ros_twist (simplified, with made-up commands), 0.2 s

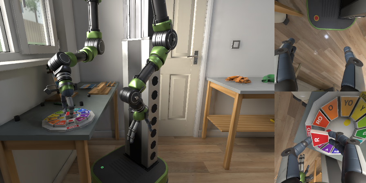R 383 18 812, -2 -2 -100, -17 -99 3, 42, tips 0 -30 145, 12 29 147, -12 29 147. L 111 219 666, 0 0 -100, -100 5 0, 126, tips 0 75 145, 12 -74 147, -12 -74 147. Base. Camera 626 700 1089, -69 -68 -26, -70 71 -1

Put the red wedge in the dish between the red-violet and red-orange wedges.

right_twist: {linear: {x: -0.004, y: 0.009, z: -0.042}, angular: {x: 0.00, y: 0.03, z: -0.17}}
right_gripper: {position: 0.027}
right_thumb: {thumb_x: 0.000, thumb_y: 0.000, thumb_z: 0.000}
right_index: {index_x: 0.000, index_y: 0.000, index_z: 0.000}
right_middle: {middle_x: 0.000, middle_y: 0.000, middle_z: 0.000}
left_twist: {linear: {x: 0.000, y: 0.000, z: 0.000}, angular: {x: 0.00, y: 0.00, z: 0.00}}
left_gripper: {position: 0.126}
left_thumb: {thumb_x: 0.000, thumb_y: 0.000, thumb_z: 0.000}
left_index: {index_x: 0.000, index_y: 0.000, index_z: 0.000}
left_middle: {middle_x: 0.000, middle_y: 0.000, middle_z: 0.000}
cmd_vel: {linear: {x: 0.000, y: 0.000}, angular: {z: 0.00}}
